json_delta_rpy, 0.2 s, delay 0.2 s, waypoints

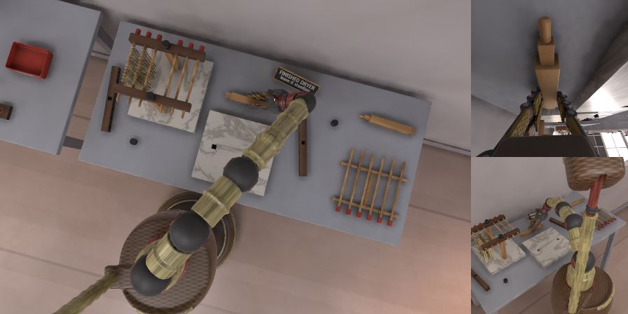R 672 -345 33, 20 68 -70, -96 29 0, 29. Base. Camera 325 -266 1412, 7 0 -100, -1 -100 0

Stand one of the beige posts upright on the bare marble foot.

{"arm": {"position": {"x": -0.6, "y": 0.2, "z": 0.9}, "grip": 0.14}}
